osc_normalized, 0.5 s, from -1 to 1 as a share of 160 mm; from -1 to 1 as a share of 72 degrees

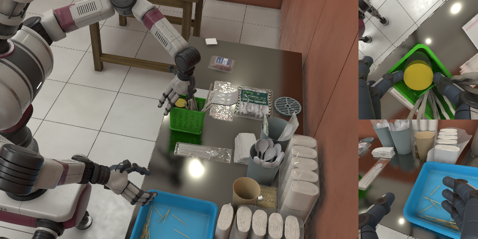R 600 -147 143, 83 30 -47, 34 -94 0, 81, tips 0 -50 145, 23 49 147, 0 49 146, -23 48 146. L 626 279 135, -8 8 -99, 72 69 0, 46, tips 0 33 145, 23 -81 144, 0 -30 147, -23 -81 144. Camera 802 -919 1272, -10 69 -72, 98 19 5

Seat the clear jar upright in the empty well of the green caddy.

[0.000, 0.000, 0.000, 0.000, 0.000, 0.000, -0.30, 0.000, 0.000, 0.000, 0.000, 0.000, 0.000, 0.000, 0.000, 0.000, 0.000, 0.000, 0.000, 0.000, 0.000, 0.000, 0.000, 0.000, 0.000, 0.13, 0.000, 0.048, 0.006, 0.000, 0.000, 0.000, 0.000, -0.054, 0.006, 0.000, 0.000, 0.000]
